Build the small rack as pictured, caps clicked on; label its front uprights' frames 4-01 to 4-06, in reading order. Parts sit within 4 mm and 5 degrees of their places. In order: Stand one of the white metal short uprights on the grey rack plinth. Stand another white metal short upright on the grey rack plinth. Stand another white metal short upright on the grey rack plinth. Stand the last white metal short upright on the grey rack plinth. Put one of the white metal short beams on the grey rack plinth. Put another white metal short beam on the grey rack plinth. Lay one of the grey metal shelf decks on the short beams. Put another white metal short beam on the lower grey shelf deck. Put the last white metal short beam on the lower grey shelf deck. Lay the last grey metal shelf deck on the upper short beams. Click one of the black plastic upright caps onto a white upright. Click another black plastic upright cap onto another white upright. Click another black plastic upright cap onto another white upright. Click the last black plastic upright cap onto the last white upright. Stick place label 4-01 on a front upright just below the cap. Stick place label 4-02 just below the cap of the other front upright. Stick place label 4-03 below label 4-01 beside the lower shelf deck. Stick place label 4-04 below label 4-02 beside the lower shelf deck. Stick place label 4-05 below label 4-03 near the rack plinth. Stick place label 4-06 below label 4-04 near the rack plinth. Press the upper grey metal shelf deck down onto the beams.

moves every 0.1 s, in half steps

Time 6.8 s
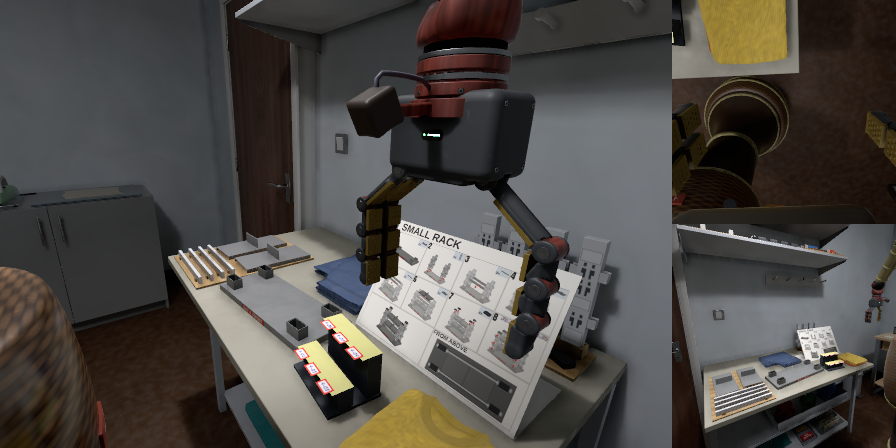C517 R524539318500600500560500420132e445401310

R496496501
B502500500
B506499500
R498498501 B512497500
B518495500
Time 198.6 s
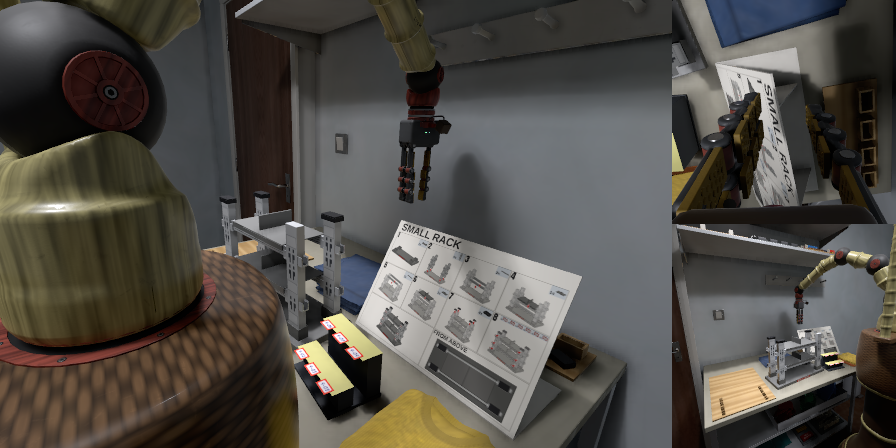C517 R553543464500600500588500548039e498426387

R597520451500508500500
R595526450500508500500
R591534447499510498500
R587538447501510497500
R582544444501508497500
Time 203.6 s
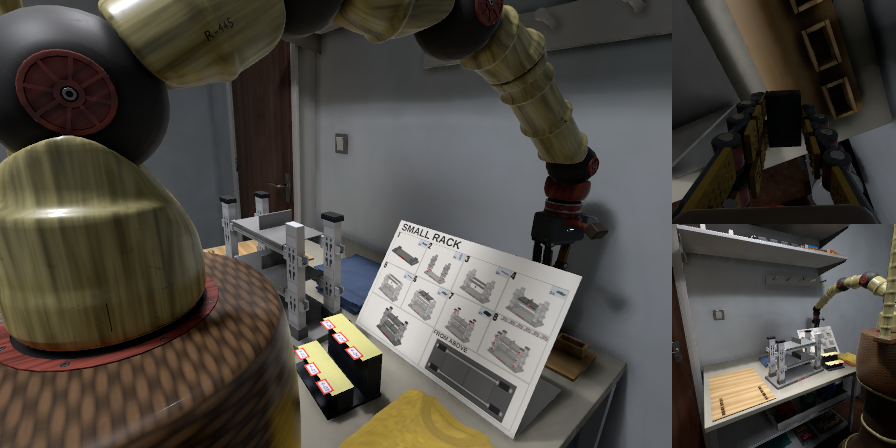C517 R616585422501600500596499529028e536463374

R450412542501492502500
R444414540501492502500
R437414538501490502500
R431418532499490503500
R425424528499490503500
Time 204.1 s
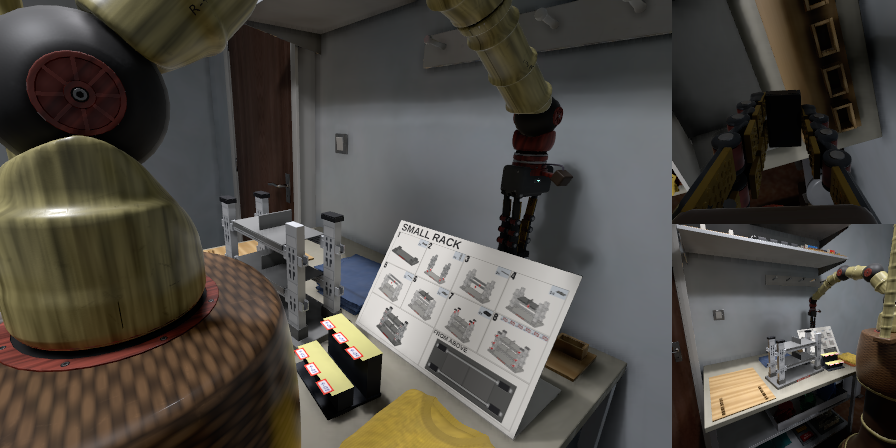C517 R600563433501600500593499537028e524444377

R419430524501490502500
R415434519501490502500
R409442513499490503500
R405450508498490501500
R401456503499490503500
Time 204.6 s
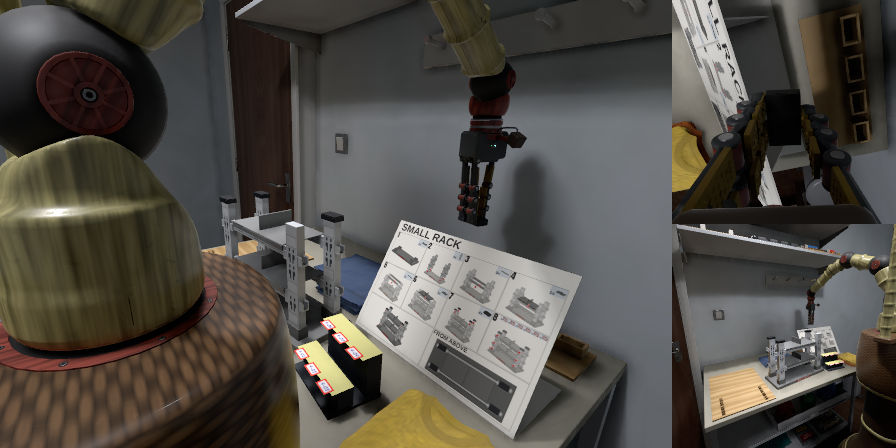C517 R577547438501600500589499545028e508426375

R397462500501492502500
R396466496501492502500
R395472492499490503500
R397474491499490503500
R394480490499490503500
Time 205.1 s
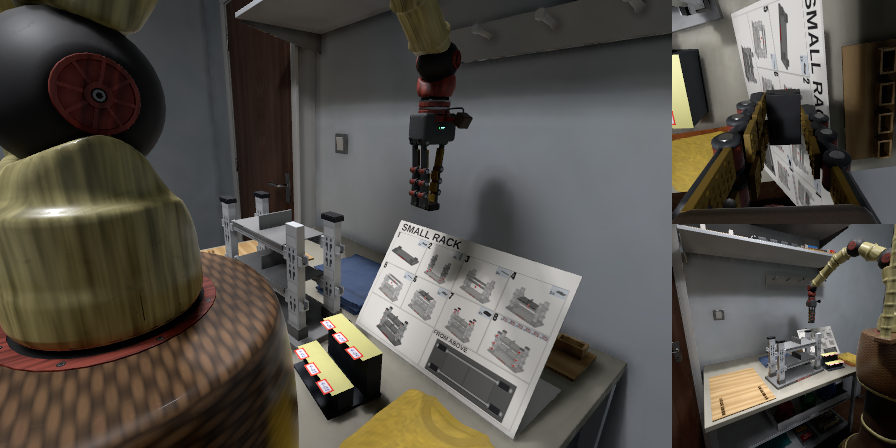C517 R549539437501600500585499553028e490413370

R394482490501492502500
R393486486499492503500
R394490484499490503500
R394494484501490502500
R393496482501492502500
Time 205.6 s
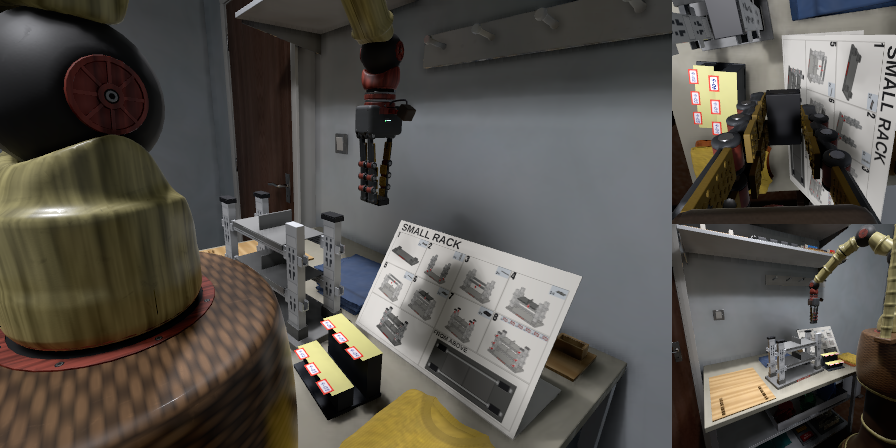C517 R520536434501600500580499560028e474404362

R393498482499492503500
R395498481499492503500
R395500481501492502500
R394502479501492502500
R399506480499492503500
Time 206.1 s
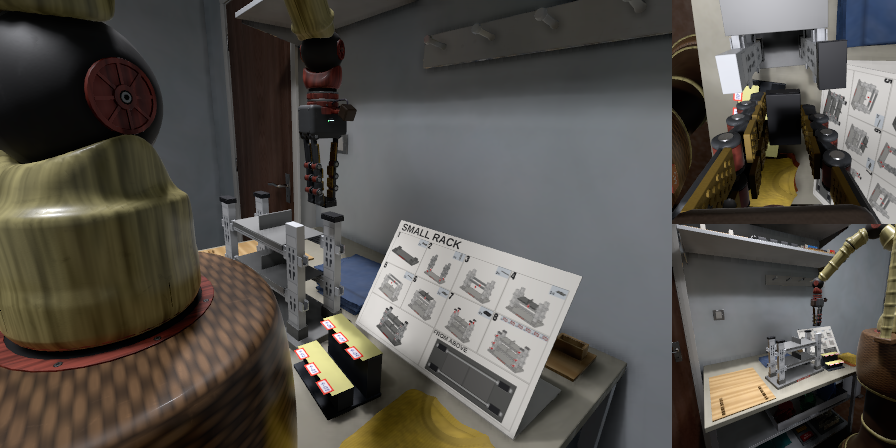C517 R491537430501600501576499565028e461400355

R422522484499494503500
R449536489499496503500
R477526496
R493508498501498502500
hold
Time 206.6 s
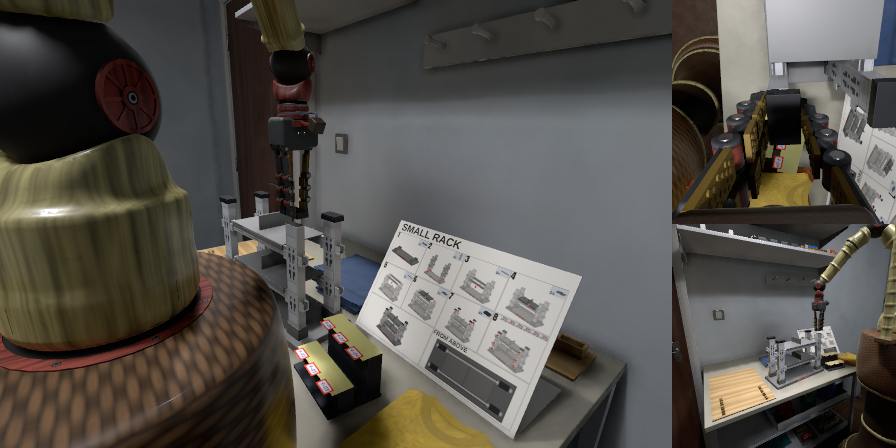C517 R479543428500600500573500568028e458401356

hold
hold
R499496496
R499504496
R495516493
